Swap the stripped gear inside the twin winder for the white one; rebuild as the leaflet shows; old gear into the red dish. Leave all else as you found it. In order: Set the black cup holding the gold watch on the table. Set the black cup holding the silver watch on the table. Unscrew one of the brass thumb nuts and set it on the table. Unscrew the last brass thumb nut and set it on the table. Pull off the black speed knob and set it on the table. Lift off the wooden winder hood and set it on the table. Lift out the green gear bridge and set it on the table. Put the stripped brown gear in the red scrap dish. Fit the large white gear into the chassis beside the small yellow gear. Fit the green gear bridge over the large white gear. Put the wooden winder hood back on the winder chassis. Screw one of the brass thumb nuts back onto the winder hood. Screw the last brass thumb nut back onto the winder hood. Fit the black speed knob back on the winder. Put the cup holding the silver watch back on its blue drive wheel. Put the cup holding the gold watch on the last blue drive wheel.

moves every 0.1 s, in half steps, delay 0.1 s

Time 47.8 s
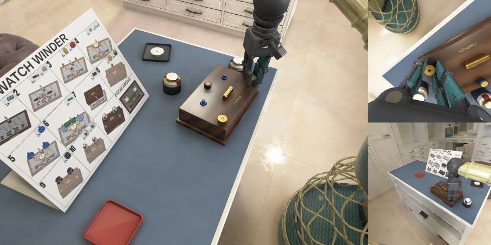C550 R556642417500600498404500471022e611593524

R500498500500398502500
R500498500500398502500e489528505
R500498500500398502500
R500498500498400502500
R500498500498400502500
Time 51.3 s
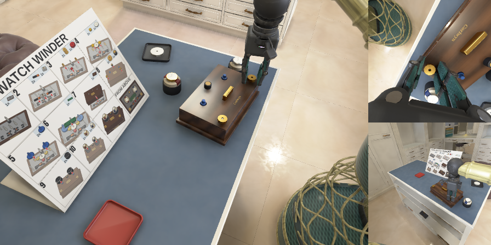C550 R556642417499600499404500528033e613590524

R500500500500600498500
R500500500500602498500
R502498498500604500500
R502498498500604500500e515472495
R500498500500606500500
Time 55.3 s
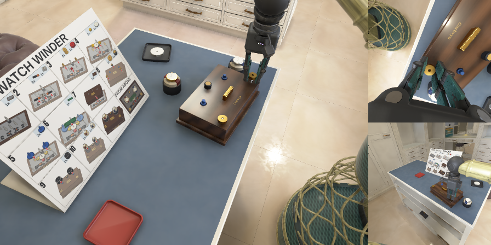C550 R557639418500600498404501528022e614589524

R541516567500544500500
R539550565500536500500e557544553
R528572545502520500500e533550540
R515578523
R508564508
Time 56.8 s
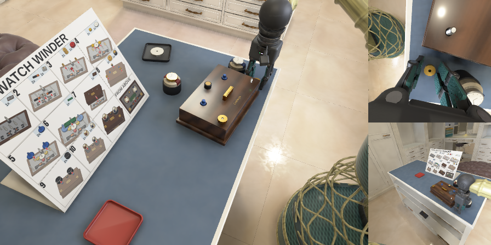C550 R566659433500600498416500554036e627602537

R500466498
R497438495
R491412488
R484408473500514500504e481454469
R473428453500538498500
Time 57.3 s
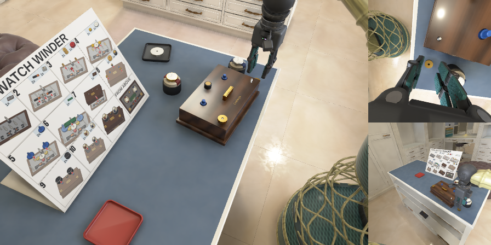C550 R564643431499600498416500555037e627596535

R465452444500562498500
R466470446500584500500
R468480448500596500500
R465488442500598500500e467446444
R460494437500598500500e464448438
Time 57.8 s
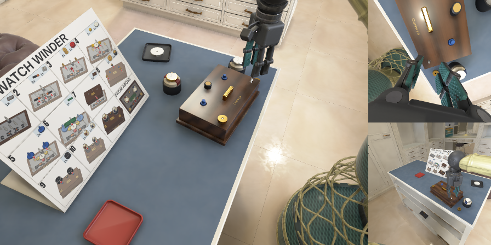C550 R555633416500600498473502596040e619580521

R458500431500600500500e464442430
R457502427500602500500e466440421
R453502426500604500500e469440415
R453502426498604500500e473442412
R453504424498604502500e473442406
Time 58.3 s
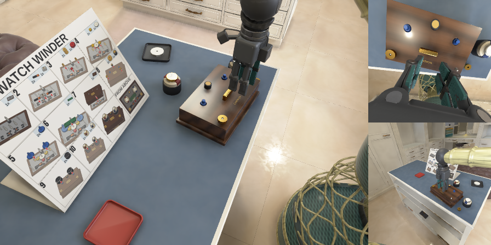C550 R543633397501600499565501576040e608564500

R453504424500606502500e478444400
R459504435500606500500
R468504450498600500500
R475508462498564502500
R481512469500526502500
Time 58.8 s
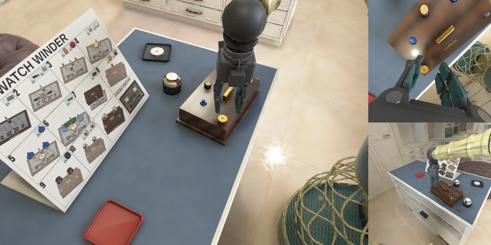C550 R532634380500600498600500491040e604549474

R487512480
R496508491
R500504498
R500504500
hold
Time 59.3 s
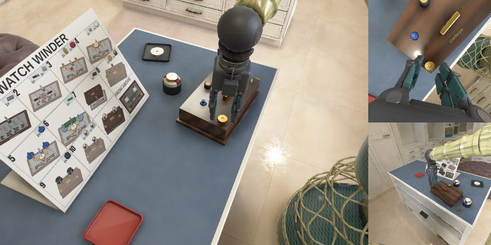C550 R530637376500600499599500485040e601548468

hold
hold
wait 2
R502510500500500500496
R504520499
R502526500
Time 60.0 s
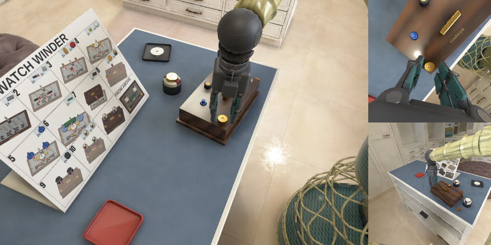C550 R530639376500600499599500485036e601548468

R500524500
R500514500
R500504500
hold
R500500500500500500473
hold
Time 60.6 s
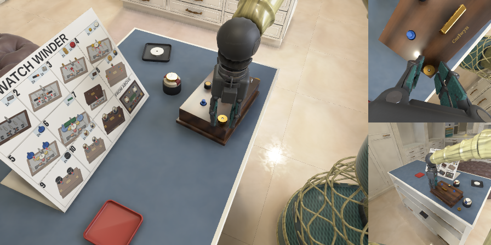C550 R530643376500600499599500485036e600549468

hold
hold
hold
hold
R500498500500452500500
R500498498500404500500
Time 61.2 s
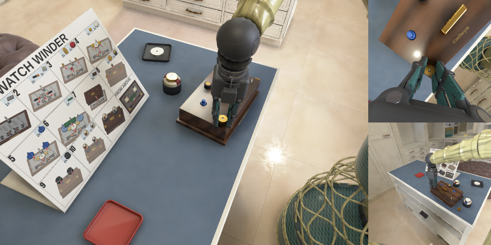C550 R530643376500600499599500485022e600550468

R500500500498388500500e465558545
R502500498498388500500
R502500498500390500500
R502500498500392500500
R502500498498392500500e473554528
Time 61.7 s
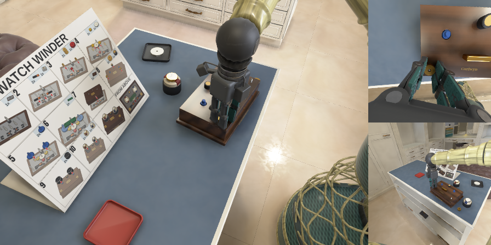C550 R530643376500600499566501575022e591563477

R502500498498392500500
R502500500498394500500
R502500498500394500500
R502500500500394500500
R502500500500392500500e479548517
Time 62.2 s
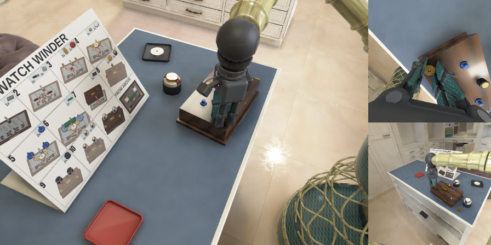C550 R530643376500600499469501595022e585575483

R502500500500394500500
R502500500500396500500
R502500498500398500500
R502500500500398500500
R502500500500398500500e485538507
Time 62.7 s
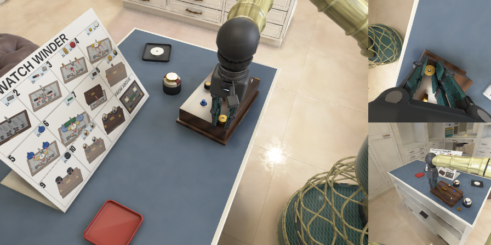C550 R530643376500600499403500524022e580586486

R502500500500398500500
R502500500500398502500
R502500498500398502500
R500500498500398500500e486536503
R500500498498396500500
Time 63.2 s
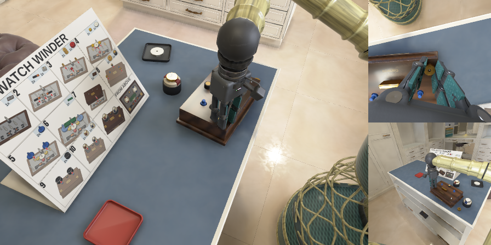C550 R530643376500600499426499433022e577595487

R500500498498398500500
R500500498500398502500
R502500498500398502500e488534501
R502500498500398500500
R502500498500396500500
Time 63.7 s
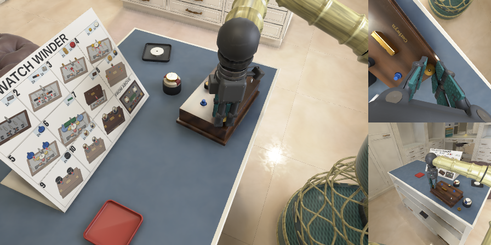C550 R530642376500600499515499401022e573604487

R502500498498410500500
R502500498498450500500
hold
R502500498500498500500
hold
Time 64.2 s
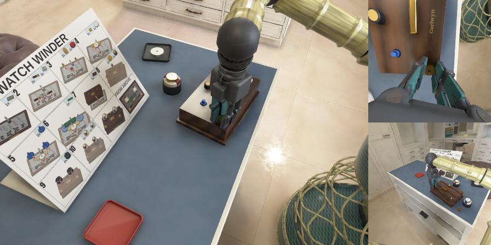C550 R530642376500600498570499428022e572608487

hold
R502500498500502500511
hold
hold
R500500498
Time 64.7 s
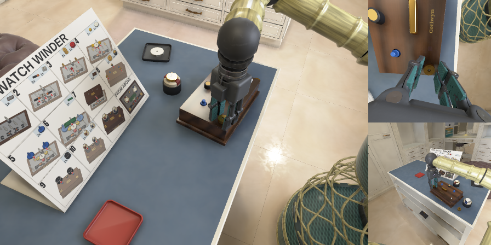C550 R530642376500600499570499428033e572608487

R500500498500512500500
R500498500500552500500
R500498502500586500500e510480506
R500498502500600500500
R500500500500602498500
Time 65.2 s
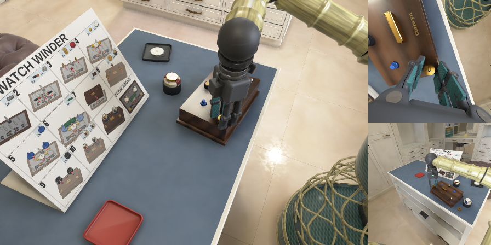C550 R530642376499600499531499405033e573605487

R500500498500602498500e509478502
R500498500500600500500
R500500500500600500500
R502500500500600500500
R500498498498600500500e510476500
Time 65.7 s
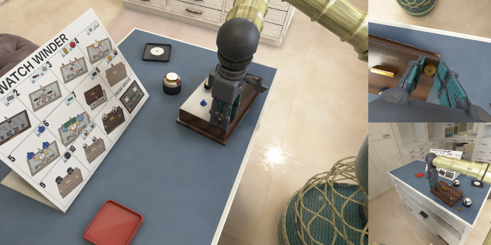C550 R530643376500600499438499421033e576598487

R500498500498600500500
R500500500500600498500
R502498500500602498500
R500498498500602500500
R500500500500602500500
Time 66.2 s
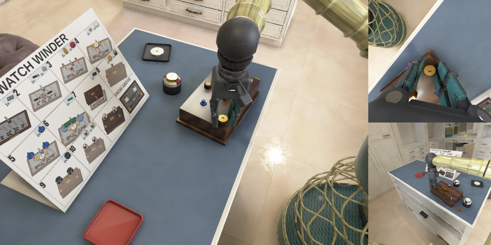C550 R530643376500600498400500507033e579589487

R500500500500604500500e513470495
R500498500500606500500
R500498500498604500500
R502498500500606498500
R502500500500606498500
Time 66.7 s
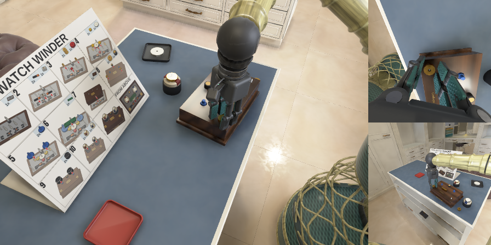C550 R530643376500600498452501588033e584579485

R500500498500606500500
R500498500500606500500e519462486
R500498500500606500500
R500500500500604500500
R500498500500606500500
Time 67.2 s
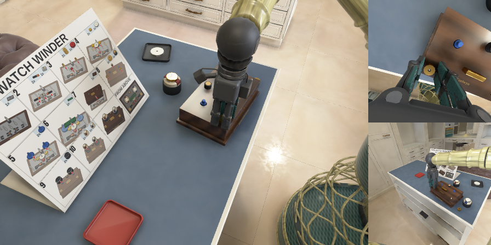C550 R530643376500600498550502587033e589568480

R502498500500610500500
R500498500500612498500
R500498498500610498500
R500498500500584500476e523464474
R502498500500540500500
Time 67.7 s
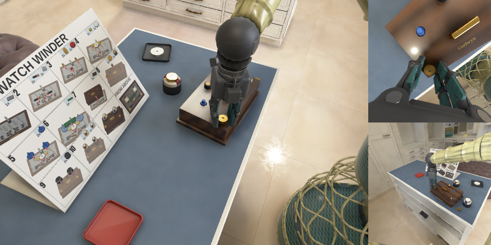C550 R530643376500600498600500502033e597553471

R500500500
hold
R500502500500474502500
R500502500500428502500
R500502500500398500500
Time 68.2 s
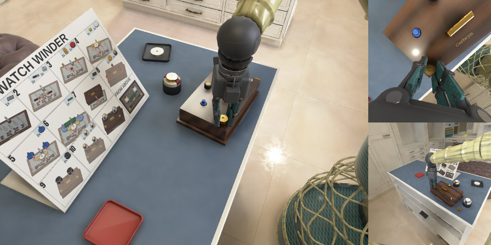C550 R530642376499600498600501507022e598552471

R500502500500388500500
R500502500500388500500
R500502500500390500500e470556531
R500502500500392500500
R500502500500392500500
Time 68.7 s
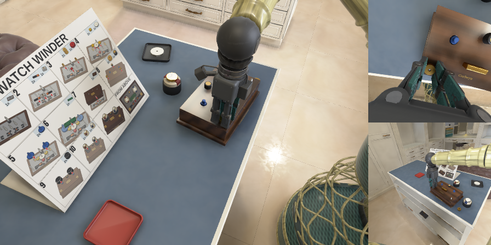C550 R530642376500600499545501589022e590566479

R500502500500392500500
R500502500500392502500
R500502500500392502500e479546517
R500502500500394500500
R500502500500392500500
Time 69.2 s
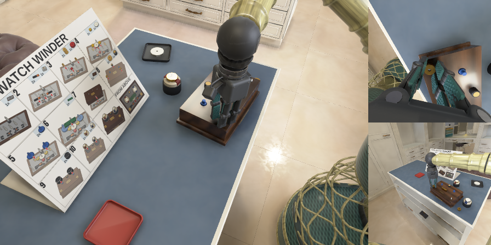C550 R530642376500600499447501585022e584578484

R500502500500392502500
R500502500500394502500e482544510
R500502500500394502500
R500502500500396500500
R500502500498396502500
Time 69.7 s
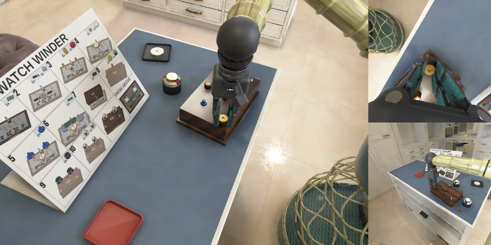C550 R530642376500600499400500500022e579588486

R500502500498396502500
R500502500500396500500e485540505
R500502500500398502500
R500502500500398502500
R500502500500396500500
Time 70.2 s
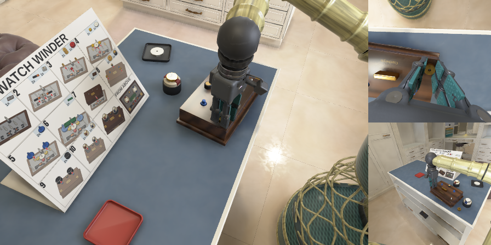C550 R530642376500600499443499418022e576597487

R500502500500396500500
R500502500500398500500e488536503
R500502500500398500500
R500502500500398502500
R500502500500396502500
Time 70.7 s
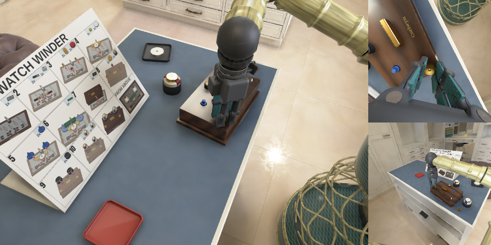C550 R530642376500600499537499407022e573605487

R500502500500396500500e489532498
R500502500500420500500
R500502500500462500500
hold
hold
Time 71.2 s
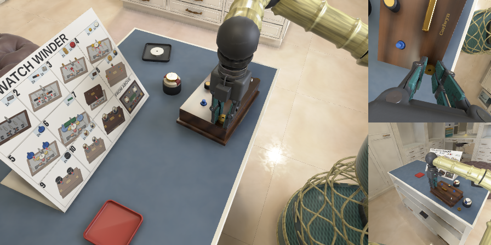C550 R530642376500600498586499449022e571611487

R500502500500500500511
hold
hold
hold
R502498500500506502500
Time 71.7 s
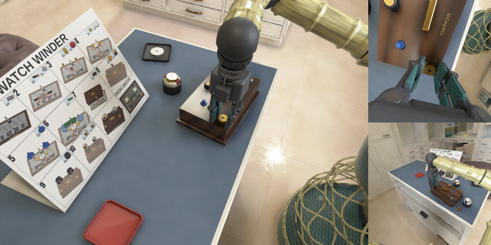C550 R530642376500600498586499449033e571611487

R502498500500542500500
R500498500500582500500
R500498498500598500500
R500498498500600500500e508476500
R500500500500602498500
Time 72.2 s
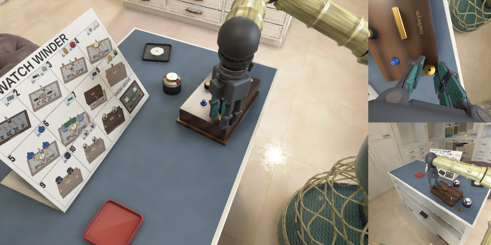C550 R530642376499600499541499409033e573606487

R500500500498602498500
R500498500500600500500e509476502
R500498500500600500500
R500500498500600500500
R502500500500602500500
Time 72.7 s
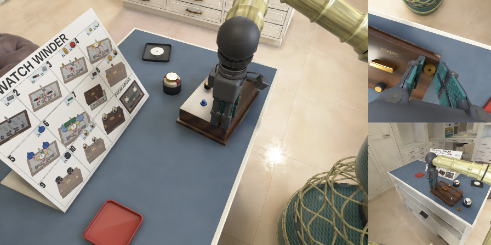C550 R530642376500600498447499415033e575599488

R502498498498602500500
R500500500498600498500e512476499
R500500500500600498500
R500498500500600500500
R500498498500604500500e514468497
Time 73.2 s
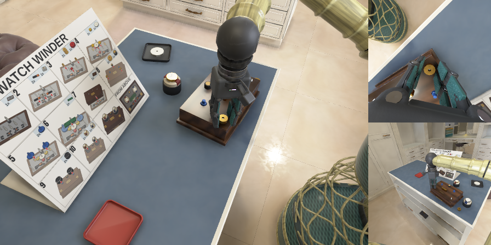C550 R530642376500600498400500496033e579591487

R500500500500604500500
R498500500500604498500
R502498500500606498500
R502498500500606500500e517464492
R500500500500606500500
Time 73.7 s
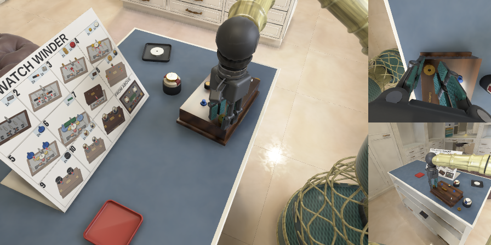C550 R530642376500600499443501582033e583580485

R500500500500604500500
R502498498500604500500
R502498500500606500500
R500500500500606500500e521460485
R500500500500606500500
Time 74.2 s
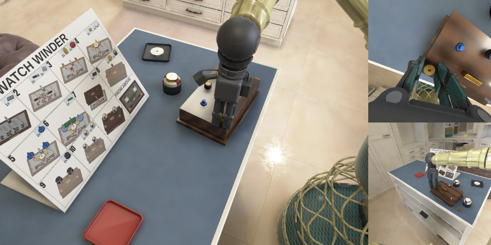C550 R530642376500600498540502592033e589569481

R500500500500608500500
R500498500500610500500
R502498500500610500500
R500498498498602500476
R500498498500562500500
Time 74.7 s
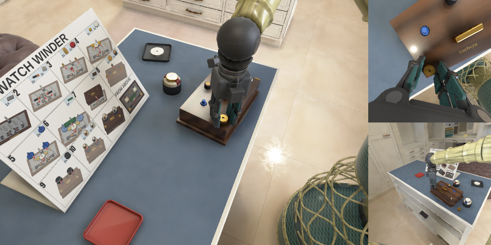C550 R530643376499600499599501512033e596556473

R500498500500522500500
hold
R500500500500492500500
R500500500500452500500
R500500500500410500500e471550535
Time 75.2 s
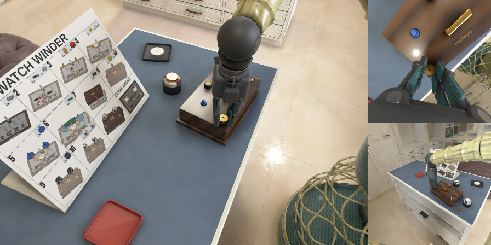C550 R530642376499600498600501500022e598552471

R500500500500392500500
R500500500500388500500
R500500500500388500500
R500500500500392500500
R500500500500394500500e475550524
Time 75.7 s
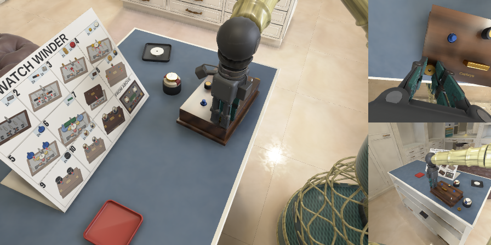C550 R530642376500600499551501586022e591565479

R500500500500394500500
R500500500500396500500
R500498500500396502500
R500498500500394502500
R500498500500394500500e480544513
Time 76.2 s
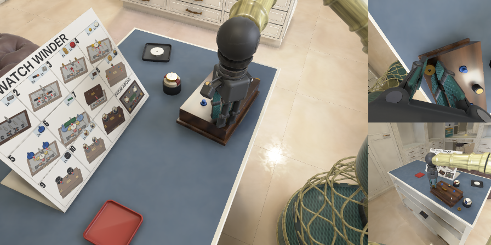C550 R530642376500600499454501589022e584577484

R500498500500394500500
R500498500500394502500
R500498500500394502500
R500498500500396500500e483540508
R500498500500398502500
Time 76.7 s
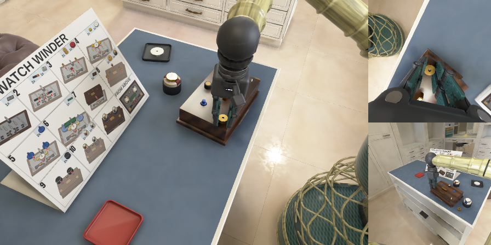C550 R530642376500600499400500508022e580588486

R500498500498398502500
R500498500500398500500
R500498500500398502500
R500498500498400502500e489534505
R500498500500398500500
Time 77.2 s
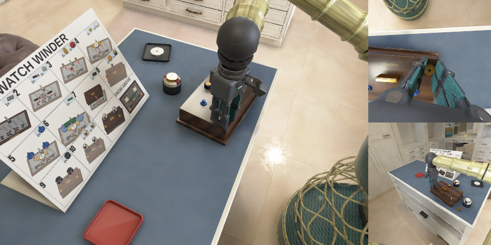C550 R530642376500600499438499422022e576596487

R500498500500398500500
R500498500498400502500
R500498500500400502500e490530500
R500498500500398500500
R500498500500398500500
